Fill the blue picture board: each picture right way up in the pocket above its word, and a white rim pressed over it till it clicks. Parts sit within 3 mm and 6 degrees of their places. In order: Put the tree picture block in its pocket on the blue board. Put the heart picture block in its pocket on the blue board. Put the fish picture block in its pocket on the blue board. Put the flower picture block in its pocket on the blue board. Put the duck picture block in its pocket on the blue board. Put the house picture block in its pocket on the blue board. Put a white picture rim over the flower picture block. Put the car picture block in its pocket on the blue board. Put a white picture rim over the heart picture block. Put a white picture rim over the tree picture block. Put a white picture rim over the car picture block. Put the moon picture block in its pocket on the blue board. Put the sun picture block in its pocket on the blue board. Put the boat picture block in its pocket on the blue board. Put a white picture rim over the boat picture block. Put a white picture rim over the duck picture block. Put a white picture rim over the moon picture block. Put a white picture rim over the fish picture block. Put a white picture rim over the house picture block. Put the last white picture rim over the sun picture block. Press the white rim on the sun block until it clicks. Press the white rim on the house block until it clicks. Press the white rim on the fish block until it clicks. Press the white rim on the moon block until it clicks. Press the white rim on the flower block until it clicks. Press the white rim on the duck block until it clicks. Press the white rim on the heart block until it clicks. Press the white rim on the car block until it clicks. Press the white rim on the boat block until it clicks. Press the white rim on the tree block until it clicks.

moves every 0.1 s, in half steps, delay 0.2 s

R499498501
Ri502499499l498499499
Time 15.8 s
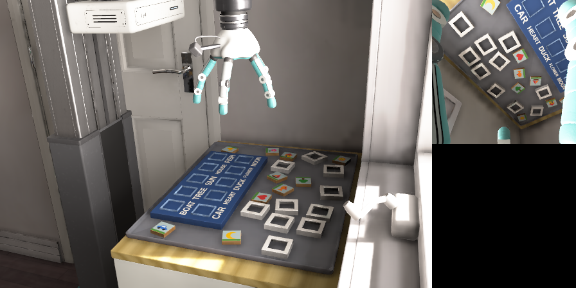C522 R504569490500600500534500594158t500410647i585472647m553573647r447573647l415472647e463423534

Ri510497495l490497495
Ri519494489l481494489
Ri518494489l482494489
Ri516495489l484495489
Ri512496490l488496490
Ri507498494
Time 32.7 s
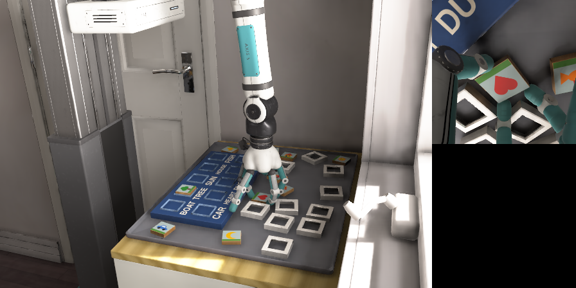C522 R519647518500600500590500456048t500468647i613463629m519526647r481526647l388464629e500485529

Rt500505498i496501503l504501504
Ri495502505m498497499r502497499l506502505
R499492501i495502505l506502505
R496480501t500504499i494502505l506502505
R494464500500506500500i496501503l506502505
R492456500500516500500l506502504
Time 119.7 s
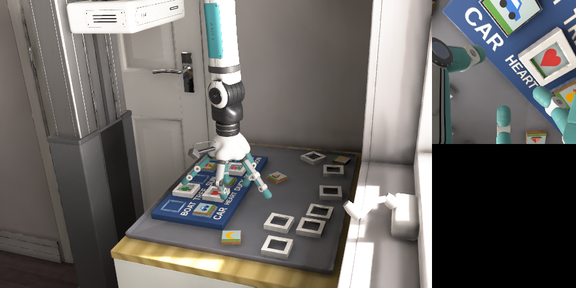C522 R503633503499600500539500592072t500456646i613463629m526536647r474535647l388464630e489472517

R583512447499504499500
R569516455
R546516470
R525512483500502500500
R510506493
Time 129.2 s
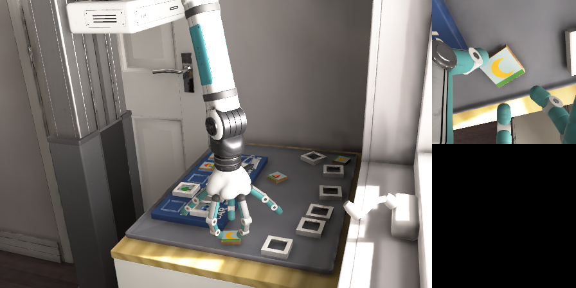C522 R497641472499600500495500400062t500461647i612464629m522531646r477532647l387464629e476484503

R499524501t500508498i498500502m496494499r504494498l502500502
R499518501t500494503i502499498m503504502r497504502l498499498
Rl499500499
R499502501t500494502
Rt500495501
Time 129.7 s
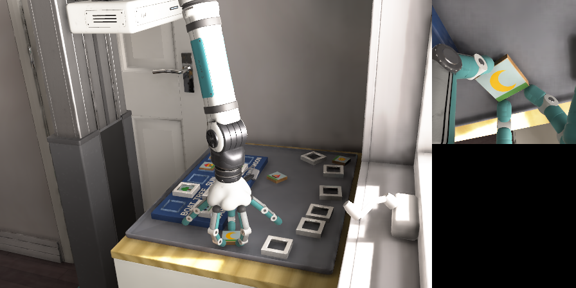C522 R497648472499600500495500400050t500468646i612464630m519527645r481527646l389463630e476490503

Rt500495501r498502501
Rt500500501m500500501r500500501
Rt500504501m498497501r502497501
hold
Rt500506500m497496500r503495500
Rt500507499m497495499r504495499
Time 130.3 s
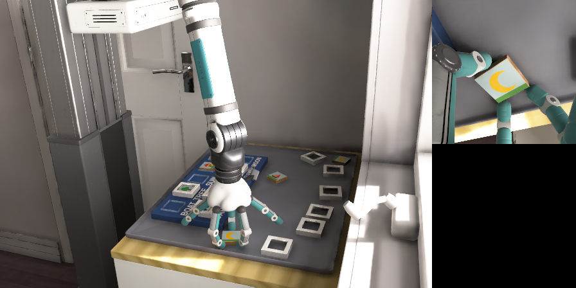C522 R497647472500600500495500400052t500466647i613463629m520528647r480527647l387463629e476490503

Rm497495499
Rt500504498i498501501m499498499r502497499l501501501
Rt500506497i494502505m498497498r502496498l505502505
Ri494502505m499498499l506502505
Rr501497499l506502505
R499500501i496501504l505502504
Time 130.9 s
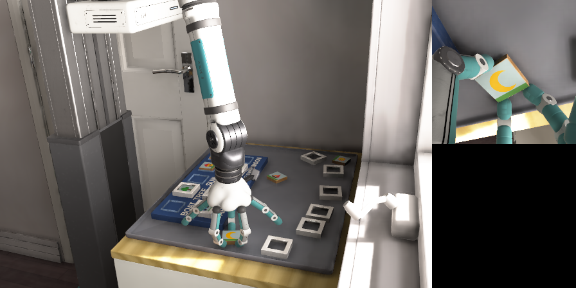C522 R497647472499600500495500400046t500469647i610464631m518525646r482525647l389464631e476490503

R499490501i495502504m499497499l506502505
R500478503i494502504l506502504
R500466508500498500500
R500458523500492500500t500505499i495501503r501496499
R505456549500482500500l502500501
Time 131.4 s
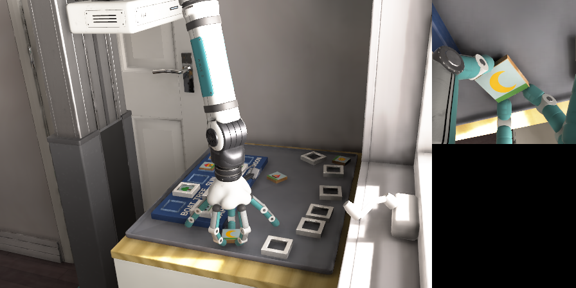C522 R497645473500600500495500400046t500469646i602467637m518525646r482525647l399467638e476486503

R508458578500474500500
R511464603500466500500
R513470619500458500500
R511482626500456500500
R511492626501456499500
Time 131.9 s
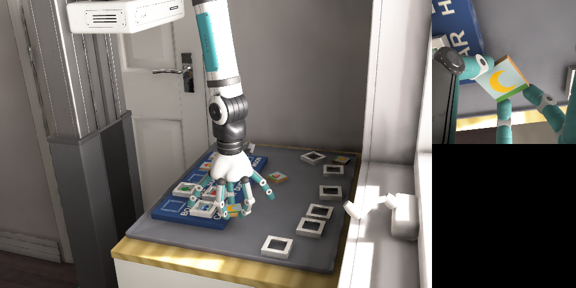C522 R500635491500600499518500402046t500469647i598468640m518525646r482525647l401468640e484472512

R513498627501456499500
R511500629500456497500
R511500626500456500500
R511498626500456503500
R511498626501454501500
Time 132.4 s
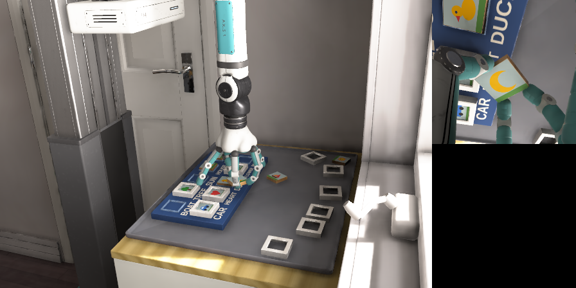C522 R504633525501600499556499417046t500469647i598468640m518525646r482525647l401468640e498469532

R513500624500454500500
R514502623501456499500
R511506620503458500500
R510512607503462500500
R507516588500468500500t500505498m500497500
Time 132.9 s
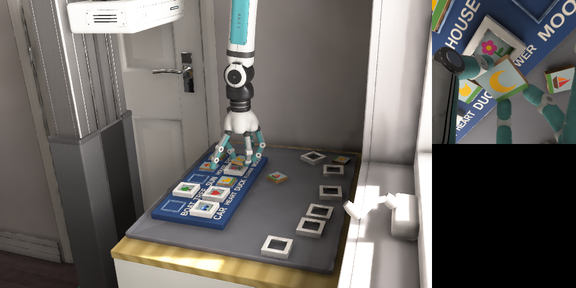C522 R508634558500600499584500446046t500469647i598468640m518525646r482525647l401468640e509469562

R505514558500478500500
R503510531501488499500
R500506511
hold
hold
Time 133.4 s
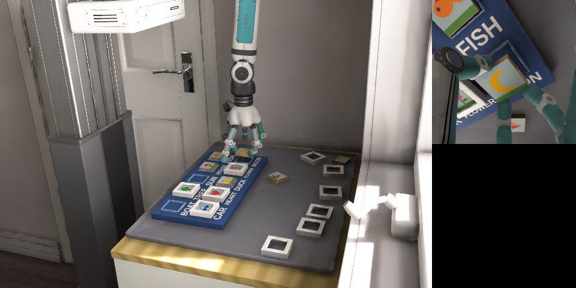C522 R510637576500600499594500466047t500469647i598468640m518526647r482525647l401468640e511473576

hold
hold
hold
hold
R499498496
Rm500496498r500495498
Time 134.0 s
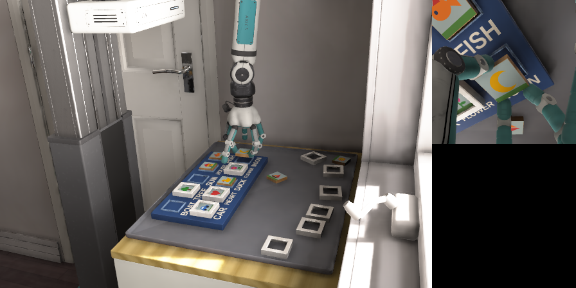C522 R510638576500600500594500465047t500469647i598468640m518526647r482525647l401468640e511473576

hold
hold
R497506500t500505498i501500500m501498499r500497499
R497512497501498501500t500504499i502500499m501498500r500498500l498500499
R497516497i503499498l497499498
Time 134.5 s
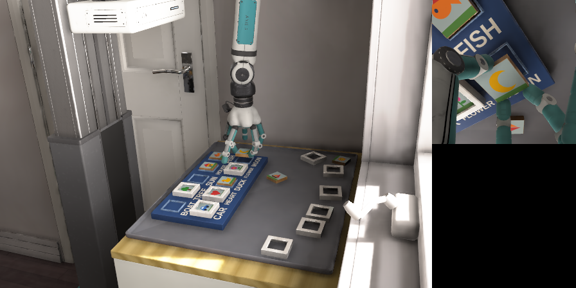C522 R510638576500600500594500465046t500469647i599468640m518525646r482525646l401468640e511474576

R499514499t500503499i504499497m501499500r500498500l496499497
R497512500i505499497l495499497
R499508499i504499497l496499497
Ri504499498l496499497
Ri502499498
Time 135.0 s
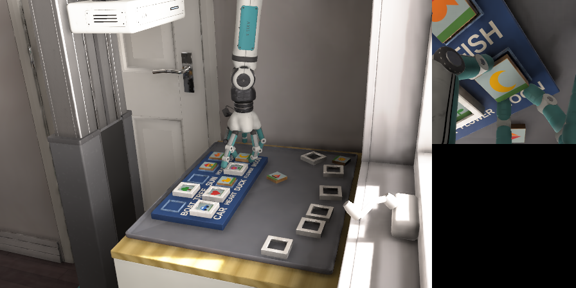C522 R510642576499600500594501466048t500469647i604466636m519526646r481525647l396466636e512477575

Ri502499498r500498500l497499498
Rm500499500
Ri502499499
Rr500498499
hold
Ri501500499
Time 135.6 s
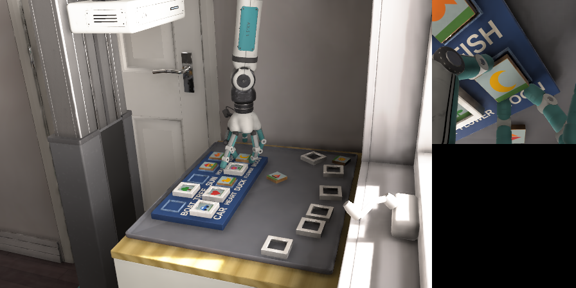C522 R510642575499600500594501466048t500469647i609465633m519526647r482525647l392465634e512477575

Rt500502499r500499499
Rt500501500m500499500r500499500
Rt500499500i501500499m500501500r500500501
Rm501501500r499501500
Rt500499500i502499498r499501500
Rt500499500m501501500
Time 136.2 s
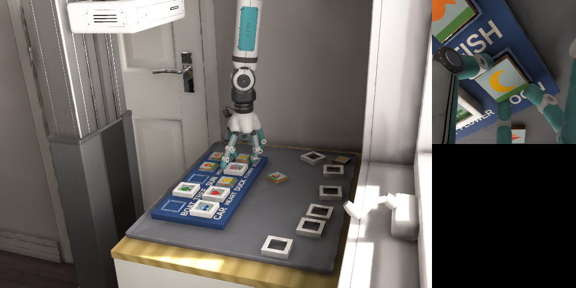C522 R510642575499600500594501466050t500467647i606466636m519527647r481526647l392465634e512477575

Rt500497500m502503500r498503500
Rt500496500m502503500r497504500
Ri504499496r498503500l498499499
Rl497499497
Ri507498494l497499497
R497488500l497499497
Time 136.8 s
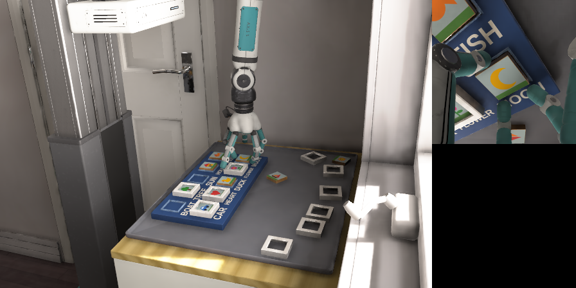C522 R510642575499600500594501466058t500463647i606466636m522530647r478530647l391465633e512477575

R500476500l498499498
R508464500499498499500
R518460498500496500500l496499496
R547468498500488503500i501500499l496499496
R574482496501482504500
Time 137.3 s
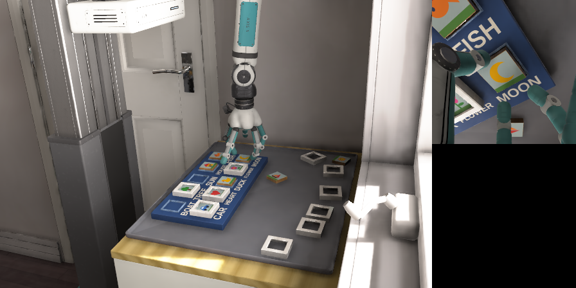C522 R511637576500600500594500467058t500463647i612464630m522530647r478530647l392465633e511471575

R598492497500476500500l498499498
R612496497500472497500
R619498499500470497500i502499498
R622498499501470499500
R623498497501470499500l496499496
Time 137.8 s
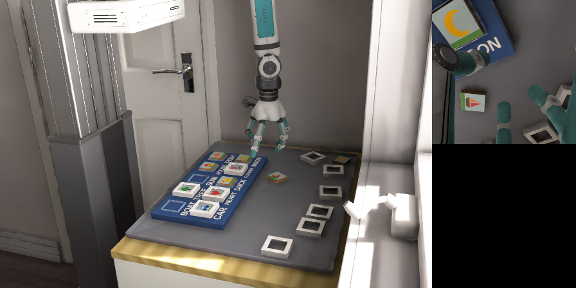C522 R535633575499600500599501487058t500463647i611464631m522530647r478530647l392465634e511472575

R623498497500472497500i501500499
R620502497499472499500
R617506497500472500500l494498494
R606510497501474499500
R588514499500478497500i502499498
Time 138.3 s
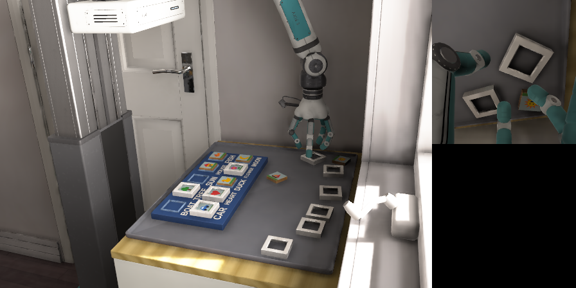C522 R568634574499600500599501514058t500463647i612464630m522530647r478530647l392465633e513488575

R558514498500486497500l496499496
R533510498500492497500l496499496
R513504498i500500499
R503500500
hold
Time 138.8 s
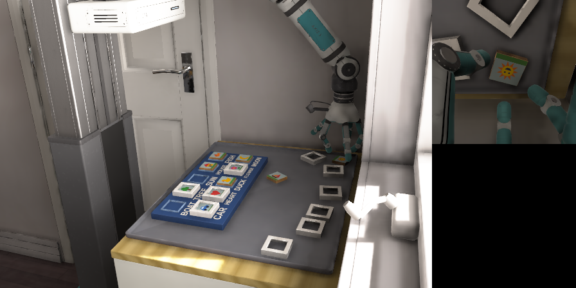C522 R585638574499600500596501528058t500463647i613463629m522530647r478530647l390464632e513503574

hold
R497510500i501500500
R497522500i500500501
R496530499i500500501
R499526499
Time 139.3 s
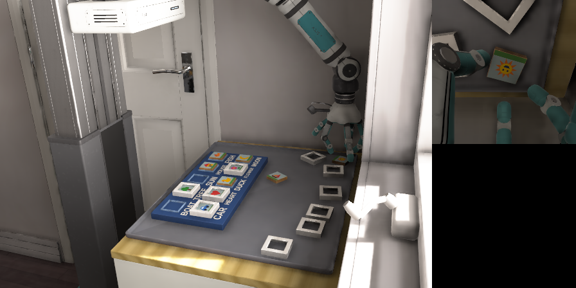C522 R585640574500600500596500528058t500463647i613463628m522530647r478530647l389464631e512507575

R497520497
R497512497
R494504494
R491498492
R487496485
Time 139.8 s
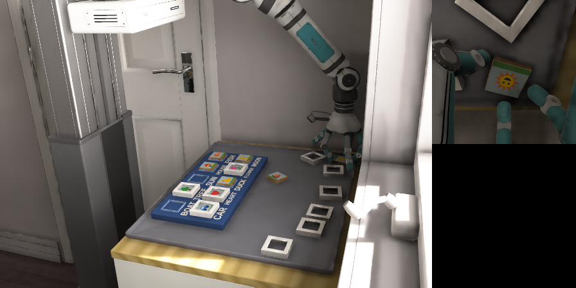C522 R585646574500600500596500528058t500463647i612464630m522530647r478530647l389464631e511513574

R483498480
R483498480
R489498486
R493496493
hold
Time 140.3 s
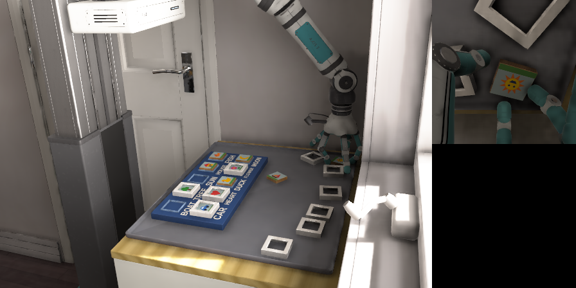C522 R582646570500600500596500528058t500463647i612464630m522530647r478530647l389464631e512509572

R497498500
hold
hold
R497484500
R497470500
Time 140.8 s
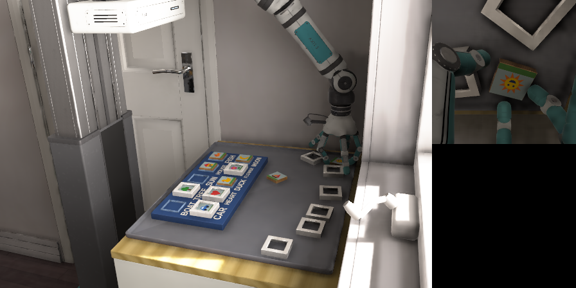C522 R582646570500600500596500528058t500463647i612464630m522530647r478530647l389464631e512509572

R499462499
R496466499500498500500
R494472500500492500500
R490480502500482500500
R483490506500460500500
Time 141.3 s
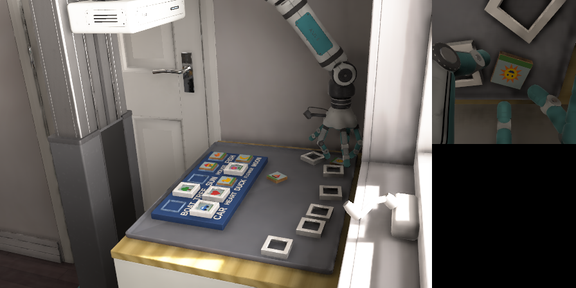C522 R582639570500600500596500529058t500463647i612464630m522530647r478530647l389464631e513500572

R480494509500438500500
R475498512501418501500
R473498513501404501500
R470500513500398500500
R475500512500396500500
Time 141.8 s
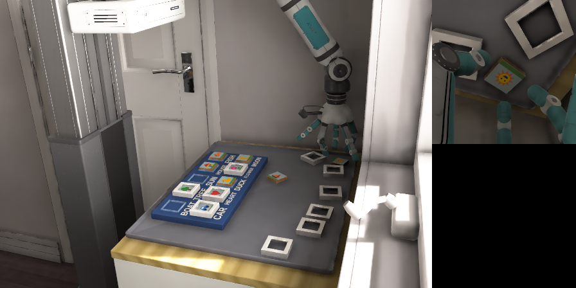C522 R577637572500600500568500573058t500463647i612464630m522530647r479530647l389464631e513494573

R485498507500396500500
R499498504501396499500
R511498500500396500500
R521500496500398500500
R527498493500408500500
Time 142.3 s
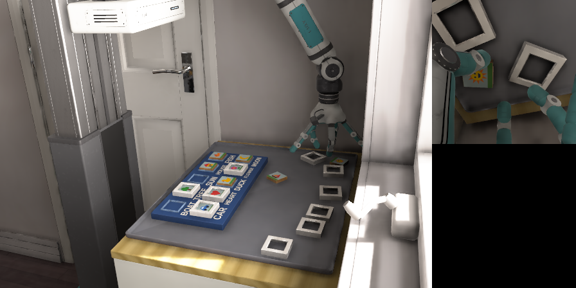C522 R574638575500600500479500598058t500463647i612464630m522530647r479530647l389464631e513493575

R530498490500424500500
R527498490500450500500
R521498490501472499500
R511498494501488499500
hold
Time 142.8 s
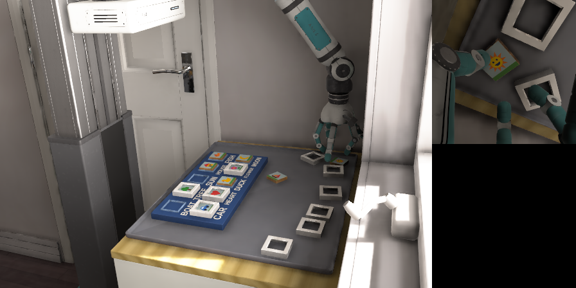C522 R582638572500600500422500562058t500463647i612464630m522530647r478530647l389464631e513500573

hold
hold
R499512499
R497528497
R494536497500502500500
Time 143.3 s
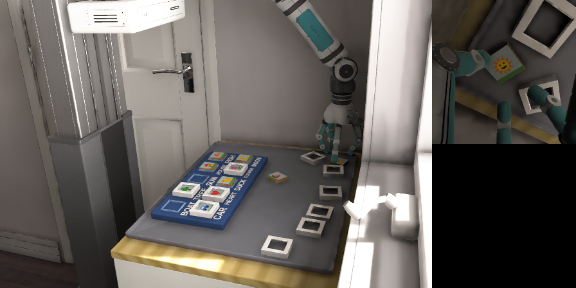C522 R583639572500600500421500561058t500463647i612464630m522530647r478530647l389464631e513502573

R496534499
R497528500
R497518500
R499508499
hold
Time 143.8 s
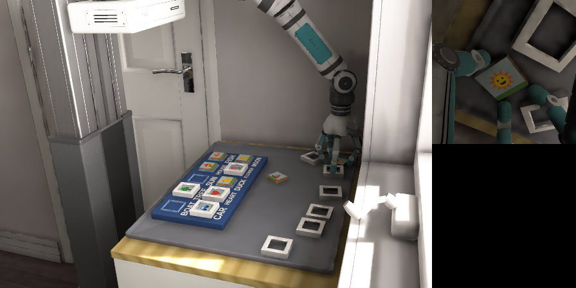C522 R583647572500600500421500562058t500463647i612464630m522530647r479530647l389464631e511512573

Rt500500499r500499500
hold
Rt500503500m499498500r501498500l498499498
Rt500505500m497496500r503495500
hold
Rt500505500m497496500r503495500
Rt500505500m497496500r503495500
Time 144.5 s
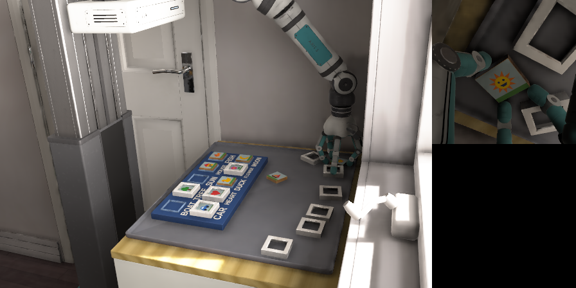C522 R583647572500600500421500562053t500466647i612464630m521528647r480528647l389464631e511512573

Rt500500501m497496500
Rt500502499m499498499r501498499
Rt500505498i499500501m498497498r502496498l501500501
Ri496501503r502497498l503501503
Rt500506498i495501504m498496499r503496499l504501503
R494500500i495501504l504501503
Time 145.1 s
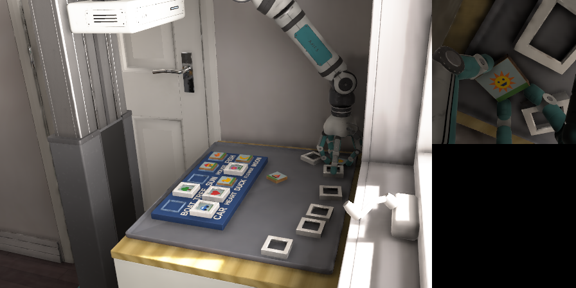C522 R583647572500600500421500562047t500469647i608465633m518526646r482526647l392465633e511512573

R494490500i494502505l503501502
R493478499i494502504r502496499l505502504
R489464497500508500500i496502503l506502504
R476456493500518500500
R447456485500536500500i497501502
R423460478500556500500l502501502
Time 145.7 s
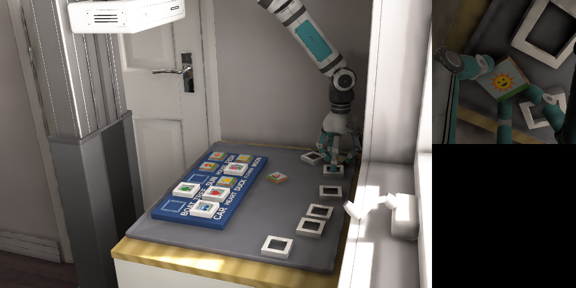C522 R581643572500600500424500565046t500469647i602467638m518525647r482526647l398467638e513502573

R398464473500574500500
R384468470499586501500
R371480466500594503500r501495498l500500499
R365492466501598501500
R364498465501598501500
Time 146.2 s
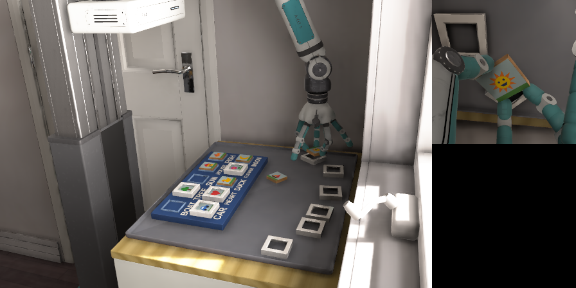C522 R558633566501600500476501597046t500469647i599468640m518525647r482525647l401468640e512477568

R365498466499598501500m499496499l501500500
R375500467499592501500
R385500472501584501500
R388500472501584501500
R379498469500590500500
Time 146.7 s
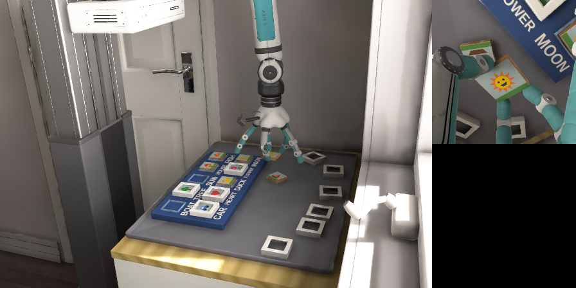C522 R524633557500600500559500581046t500469647i599468640m518525647r482525647l402468640e509469559

R371500466500596500500
R367502465501598501500
R374508466501594501500
R391514472499582501500
R412516478499564501500m500495499r500496499
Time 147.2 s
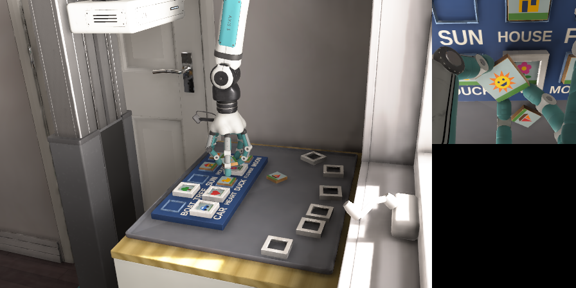C522 R491634549500600501600500508046t500469647i599468640m518525647r482525647l402468640e504471540

R443514487499540501500
R470510493500522500500
hold
hold
hold
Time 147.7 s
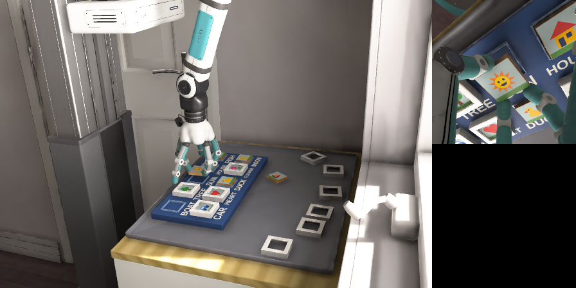C522 R474637545500600501594500466046t500469647i599468640m519525647r482525647l402468640e499477529

R497498500
hold
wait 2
R499506499500502500500m500496498
R500514497t500505499i501500499m500497499l498499500
R499518499t500504499i502499498r500497500l497499499
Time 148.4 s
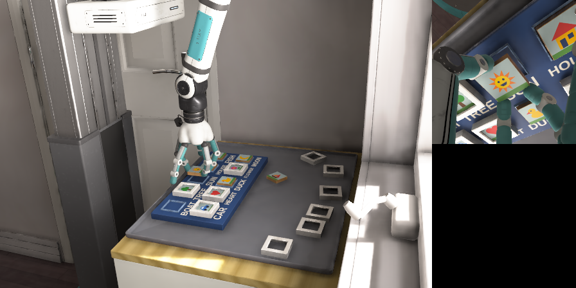C522 R474638545500600500594500466046t500469647i599468640m519525647r482525647l402468640e499478529

R499516499i504499497m500498500r500498500l496499498
R499512499499500499500i505499497l497499497
R497508500i505499497m500498499l496499497
R497504500t500504498i504499497l496499497
Rm500499499l496499497
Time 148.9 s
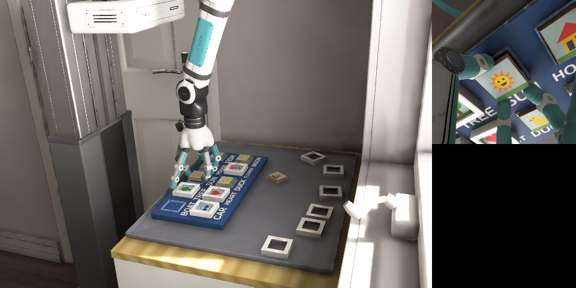C522 R474642545500600500594500465047t500468647i603467637m519525647r482525647l398467638e500482529

Rt500503499i502499498
Rl498499498
Ri502499499
Rl499499499
hold
